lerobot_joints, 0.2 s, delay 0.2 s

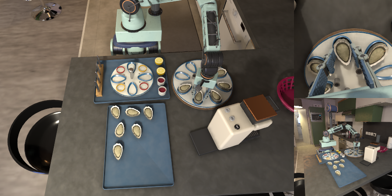R joints -75 66 -63 87 62 67 21, 473 344 51, 0 0 -100, -36 -93 0, 43. Torso joints 446. Base. Camera 1064 61 973, -54 1 -84, 3 100 -1
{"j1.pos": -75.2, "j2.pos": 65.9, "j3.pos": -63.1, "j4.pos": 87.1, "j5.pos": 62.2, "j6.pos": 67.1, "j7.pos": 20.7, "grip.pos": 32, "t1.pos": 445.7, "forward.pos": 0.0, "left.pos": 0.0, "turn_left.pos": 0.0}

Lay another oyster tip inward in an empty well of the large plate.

{"j1.pos": -75.2, "j2.pos": 66.0, "j3.pos": -63.1, "j4.pos": 87.2, "j5.pos": 62.3, "j6.pos": 67.0, "j7.pos": 21.1, "grip.pos": 40, "t1.pos": 445.6, "forward.pos": 0.0, "left.pos": 0.0, "turn_left.pos": 0.0}
